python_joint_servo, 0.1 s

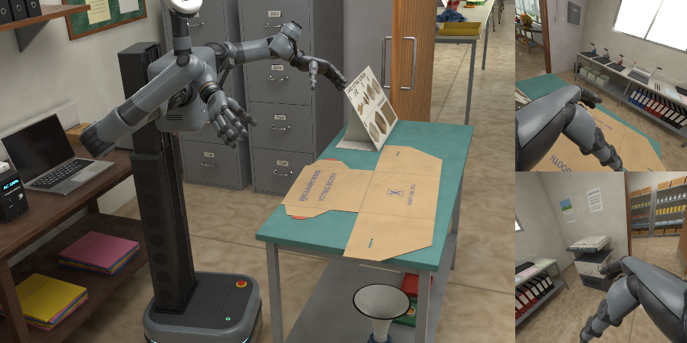R joints -42 65 75 136 -130 90 -71, 387 -503 440, 74 -9 -66, -5 -100 7, 96, tips 17 -13 122, 29 106 123, 6 107 125, -18 107 121. L joints 67 62 -41 123 -131 80 -55, 552 22 406, 42 -64 -64, -81 -59 6, 96, tips 17 13 122, 29 -106 123, 6 -107 125, -18 -107 121. Torso joints 687. Base. Camera 727 -1826 937, -21 88 -41, 98 20 -7
right.servo_j([-0.738, 1.142, 1.304, 2.369, -2.269, 1.563, -1.233])
right.gripper.move(0.096)
right.move_thumb(0.017, -0.013, 0.122)
right.move_index(0.029, 0.106, 0.123)
right.move_middle(0.006, 0.107, 0.125)
right.move_ring(-0.018, 0.107, 0.121)
left.servo_j([1.165, 1.083, -0.720, 2.140, -2.282, 1.389, -0.956])
left.gripper.move(0.096)
left.move_thumb(0.017, 0.013, 0.122)
left.move_index(0.029, -0.106, 0.123)
left.move_middle(0.006, -0.107, 0.125)
left.move_ring(-0.018, -0.107, 0.121)
torso.move(0.687)
base.move(0.000, 0.000, 0.000)

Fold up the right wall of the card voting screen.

right.servo_j([-0.737, 1.147, 1.302, 2.370, -2.270, 1.567, -1.229])
left.servo_j([1.162, 1.087, -0.718, 2.141, -2.280, 1.387, -0.956])
base.move(0.000, 0.000, -0.068)
